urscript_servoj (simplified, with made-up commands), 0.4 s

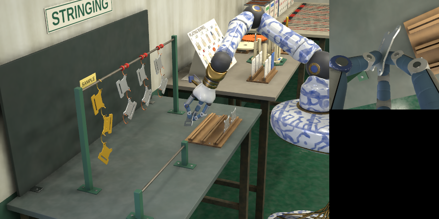R joints 21 61 79 118 85 -67 65, 490 246 144, 42 6 -90, -73 -56 -38, 0, tips 0 -12 145, 6 2 146, -5 2 146. Torso joints 510. Base. Camera -129 1777 855, 40 -83 -38, -91 -42 -4
servoj([0.3685, 1.0592, 1.3860, 2.0634, 1.4870, -1.1711, 1.1421])
rq_move(255)
set_thumb([0.000, -0.012, 0.145])
set_index([0.006, 0.002, 0.146])
set_middle([-0.005, 0.002, 0.146])
set_torso([0.510])
set_base([0.000, 0.000, 0.0000])

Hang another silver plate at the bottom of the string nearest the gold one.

servoj([0.5160, 1.2168, 1.3771, 2.1281, 1.0199, -0.8167, 1.0209])
rq_move(249)
set_thumb([0.000, -0.002, 0.140])
set_index([-0.011, -0.006, 0.135])
set_middle([0.013, -0.007, 0.134])
